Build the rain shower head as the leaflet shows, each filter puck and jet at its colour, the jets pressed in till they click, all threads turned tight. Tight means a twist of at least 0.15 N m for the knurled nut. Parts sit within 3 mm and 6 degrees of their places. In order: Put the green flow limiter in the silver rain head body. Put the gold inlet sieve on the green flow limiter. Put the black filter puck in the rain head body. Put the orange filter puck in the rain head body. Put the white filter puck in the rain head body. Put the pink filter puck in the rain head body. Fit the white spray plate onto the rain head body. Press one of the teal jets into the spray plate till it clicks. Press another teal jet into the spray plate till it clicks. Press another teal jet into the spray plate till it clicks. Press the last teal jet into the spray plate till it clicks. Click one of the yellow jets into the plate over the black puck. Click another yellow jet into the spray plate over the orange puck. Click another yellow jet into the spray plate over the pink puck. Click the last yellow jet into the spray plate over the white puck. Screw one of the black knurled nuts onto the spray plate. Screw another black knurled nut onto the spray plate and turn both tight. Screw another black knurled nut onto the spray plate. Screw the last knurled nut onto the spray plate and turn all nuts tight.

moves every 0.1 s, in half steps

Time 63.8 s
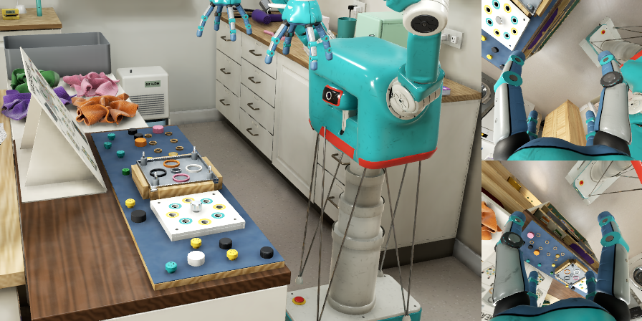C522 R492581687499600499534500406126t500427623i572500623m500572623r428500623e525550748 L535576591500600499466501594126t500573623i573500623m500427623r427500623e603548597

R502498500 L502498502
B500500503
L502496500 B501500510
R502496502 B502500522
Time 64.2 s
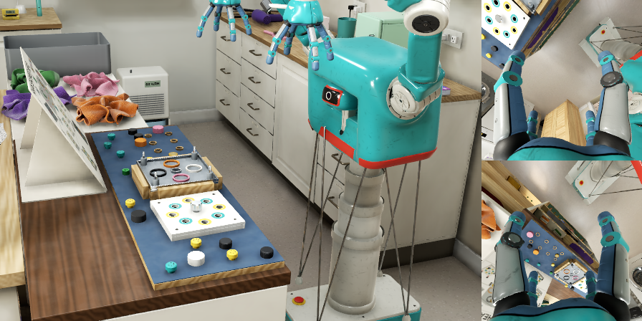C522 R492581686500600499535500406126t500427623i572500623m500572623r428500623e524550748 L536576590500600499465501594126t500573623i573500623m500427623r427500623e604548597

R504496499 B503501534
L506498499 B503502542
B504503549
B505505557
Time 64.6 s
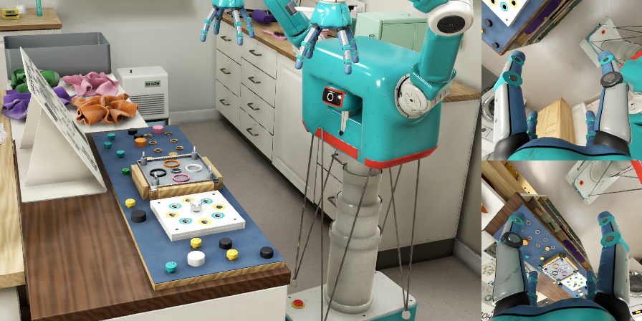C522 R495581674500600499546500411126t500427623i572500623m500572623r428500623e519550738 L549576583500600499454501589126t500573623i573500623m500427623r427500623e616548598

B506506563
R502498498 L502496500 B506509567
B507511568
B507513571
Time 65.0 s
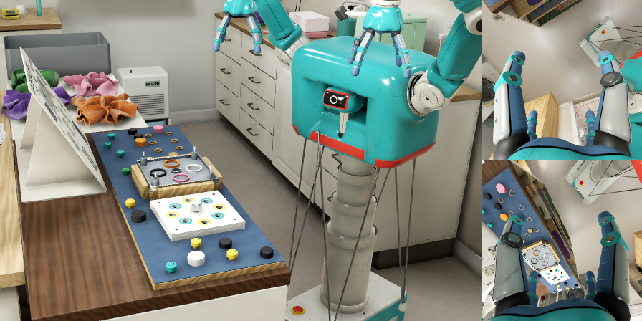C522 R504581648500600499566500425126t500427623i572500623m500572623r428500623e512550719 L579576574500600499434501575126t500573623i573500623m500427623r427500623e637548604

L502498500 B508516569
B509519570
B510521569
L502500498 B510524558
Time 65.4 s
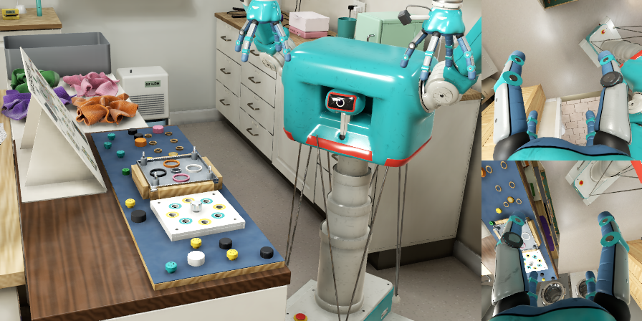C522 R517581628500600499581500441126t500427623i572500623m500572623r428500623e509550697 L606576572500600499419501559126t500573623i573500623m500427623r427500623e659548615

B510526552
B510528544
B509531536
B508532528
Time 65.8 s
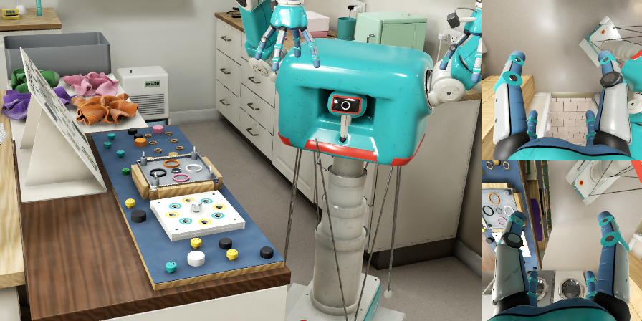C522 R530581612500600499591500458126t500427623i572500623m500572623r428500623e510550678 L629576574500600499409501542126t500573623i573500623m500427623r427500623e673548627

L498496500 B506534520
B504536509
B503537505
R501496506 L501496506 B502537501
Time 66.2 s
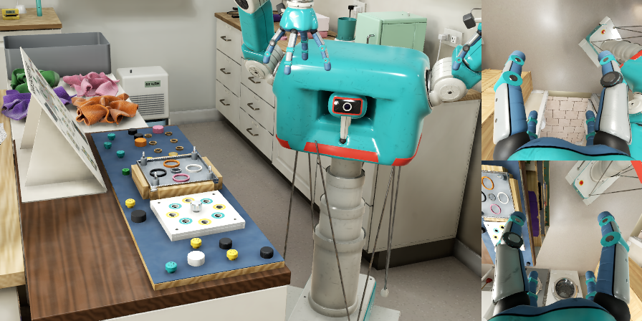C522 R536581606500600499594500465126t500427623i572500623m500572623r428500623e510550670 L636576575501600499406501535126t500573623i573500623m500427623r427500623e676548631

B505538495
B515538494
R500500498 B527537486
B538537481
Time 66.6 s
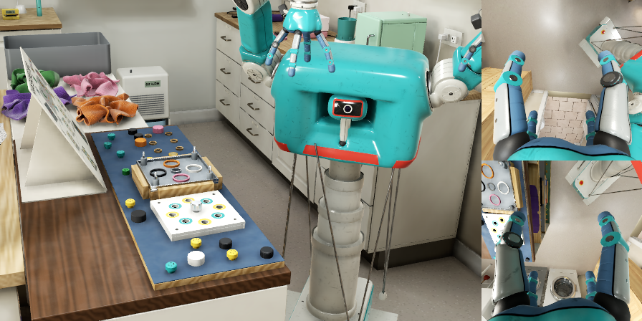C522 R536581597500600499595500467126t500427623i572500623m500572623r428500623e509550662 L638576569500600499406501533126t500573623i573500623m500427623r427500623e676548627

L495500493 B548535480
B555535479
B561533478
B564532478
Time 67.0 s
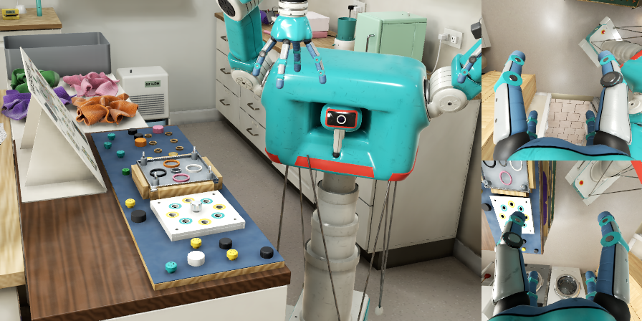C522 R528581573500600499595500468126t500427623i572500623m500572623r428500623e501550639 L630576545500600499405501532126t500573623i573500623m500427623r427500623e668548605

R498498498 B564531478
B563530478
B558529478
B550529477
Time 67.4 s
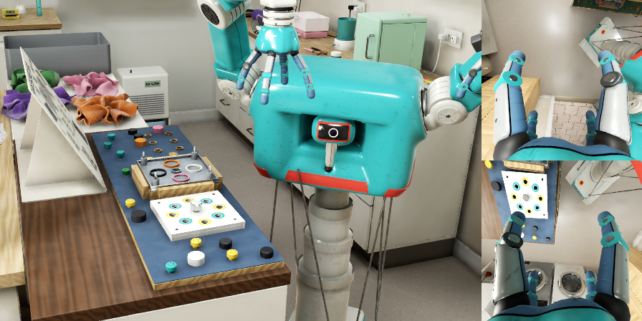C522 R520581551500600499595500468126t500427623i572500623m500572623r428500623e493550614 L622576523501600499405501532126t500573623i573500623m500427623r427500623e660548581

B541528477
B530528477
B519528477
B508528474
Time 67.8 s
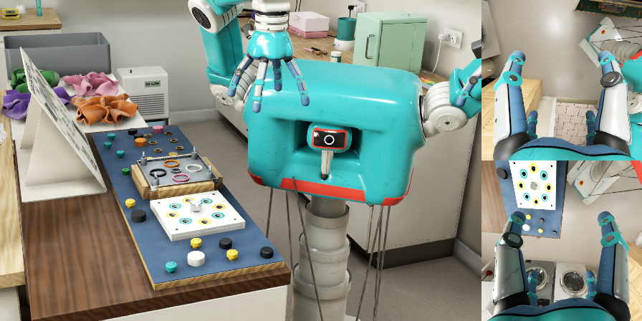C522 R516581538500600500595500468126t500427623i572500623m500572623r428500623e489550602 L618576510500600499405501532126t500573623i573500623m500427623r427500623e656548569

B502528467
B501526471
R500500500 B502525471
L504500499 B503524455
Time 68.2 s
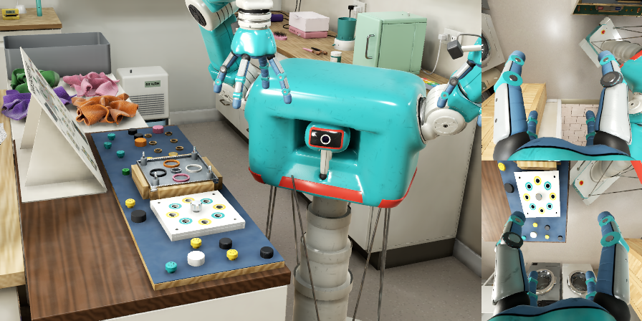C522 R508581543500600499591500459126t500427623i572500623m500572623r428500623e486550608 L606576506500600499409501541126t500573623i573500623m500427623r427500623e650548561

L496498503 B503523444
R496498503 B504521436
R498498500 B505519429
B506517422
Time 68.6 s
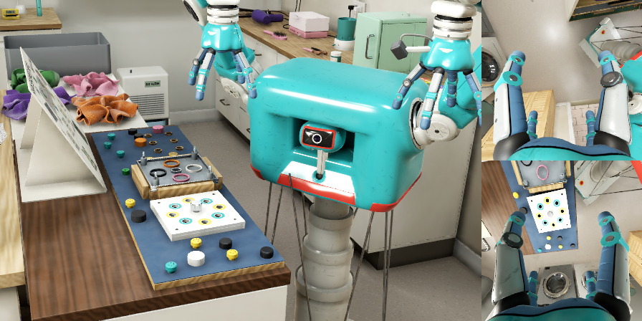C522 R492581553500600499582500443126t500427623i572500623m500572623r428500623e483550620 L582576499500600499418501557126t500573623i573500623m500427623r427500623e636548546

L498496502 B506515417
R498498502 B507512415
B507510416
L500498500 B508507416
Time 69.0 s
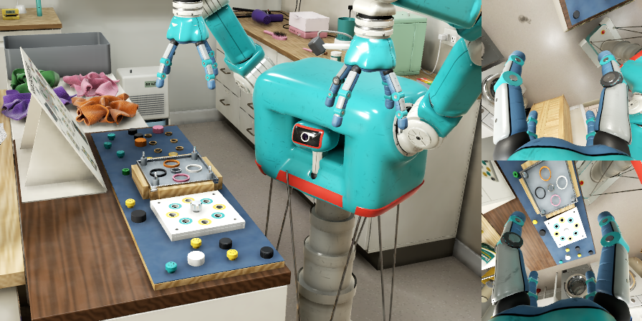C522 R474581571500600499567500426126t500427623i572500623m500572623r428500623e481550637 L550576497500600499433501574126t500573623i573500623m500427623r427500623e614548530

B508505420
B509502425
B509500430
B508498438
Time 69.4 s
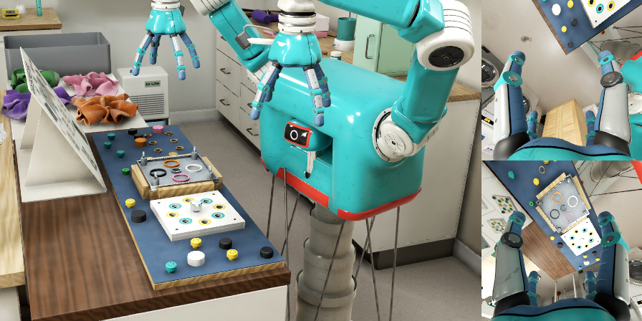C522 R462581589500600499550500414126t500427623i572500623m500572623r428500623e482550653 L520576501500600499450501587126t500573623i573500623m500427623r427500623e589548520

L502498500 B507496447
B505494460
B504492471
R504496499 L504498499 B503491482
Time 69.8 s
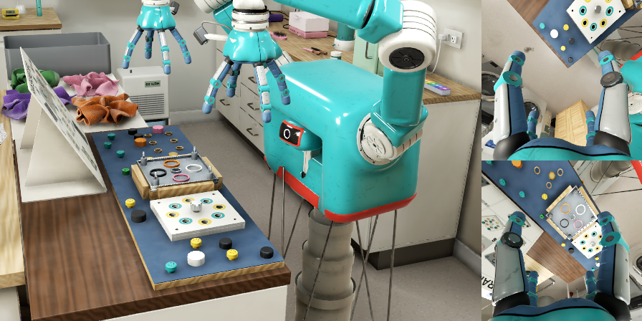C522 R456581599500600499540500408126t500427623i572500623m500572623r428500623e484550662 L504576505500600499460501592126t500573623i573500623m500427623r427500623e573548516

R504496499 L504496501 B502490494
L508496499
R506496499
hold
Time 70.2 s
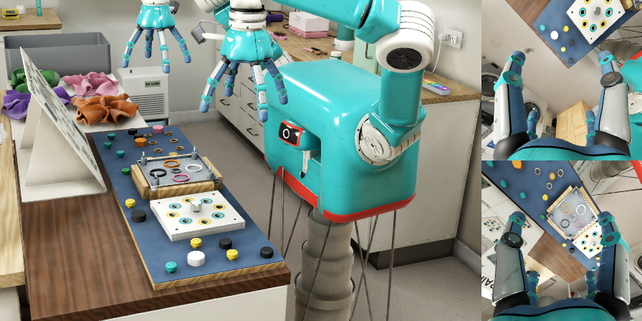C522 R456581599499600499539500408126t500427623i572500623m500572623r428500623e484550662 L504576505500600499461501592126t500573623i573500623m500427623r427500623e571548515

hold
hold
hold
L502496502 B500500500
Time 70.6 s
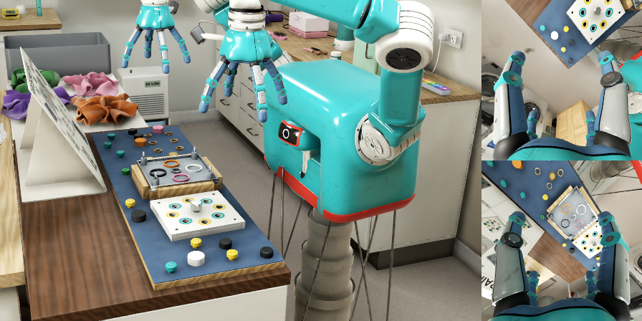C522 R456581599500600499539500408126t500427623i572500623m500572623r428500623e484550662 L504576505500600499461501592126t500573623i573500623m500427623r427500623e571548515

R502488502e480508505 L502488502e498506486
R502474502e462510505 L504474499e494504473
R502460502e462504501 L504460499e493496469
R504448501e471496492 L504448499e488488473
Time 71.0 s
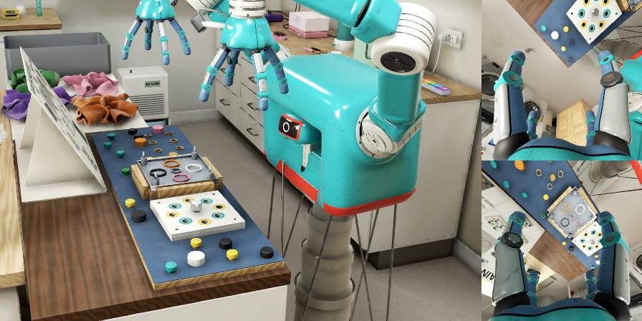C522 R456575599499600499539500408126t500427623i572500623m500572623r428500623e479551662 L504570505500600499461501592126t500573623i573500623m500427623r427500623e570548511

R502442502e480492485 L504442499e485482482
R500450500e486484488 L504448499e490478487
R502456500e495474493 L502454500e497468494
R502454502e501464496 L502454502e500460500
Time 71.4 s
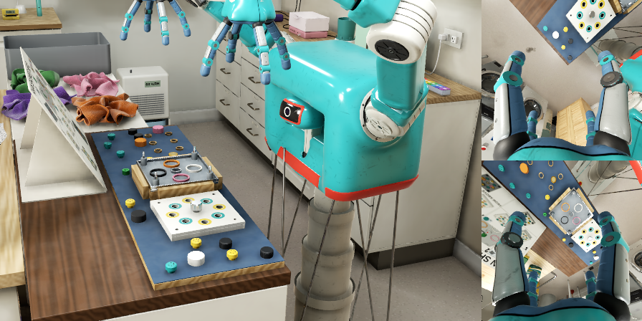C522 R456564599500600499539499408126t500427623i572500623m500572623r428500623e476547660 L504559505500600499461501592126t500573623i573500623m500427623r427500623e568542508

R502454502e504460497 L502454502e500458502
R502456500e504460497 L500456502e500460500
R502458498e504460497 L500458500e500460500
R500460500e502460500 L500460500e500462498
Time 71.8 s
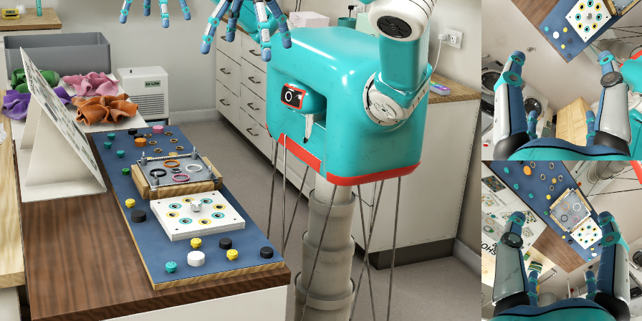C522 R456555599499600499539500408126t500427623i572500623m500572623r428500623e477538659 L504550505500600499461501592126t500573623i573500623m500427623r427500623e568533509

R500468502e495462507 L500468500e503468492
R502482502e495478507 L500482502
hold
L502498500
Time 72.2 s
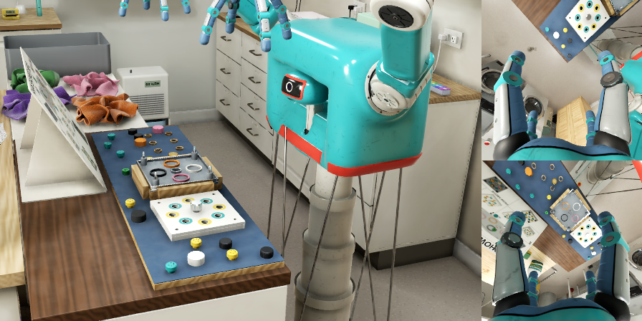C522 R456553599500600499539500408126t500427623i572500623m500572623r428500623e476533660 L503548505500600499461501592126t500573623i573500623m500427623r427500623e568529508

hold
R502496502
hold
R497514505504490497500 L502496502500488500500
